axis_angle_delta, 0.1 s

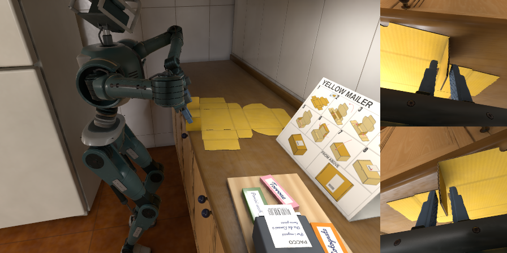R 364 -107 63, 43 1 -90, 1 100 1, 21. L 366 123 65, 40 0 -92, 0 100 0, 21. Base. Camera 368 -1049 552, 0 87 -49, 100 -1 -2

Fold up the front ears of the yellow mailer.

right position: 0.0 0.0 0.0; gripper: 1.8
left gripper: 1.8
base: 0.0 0.0 0.0
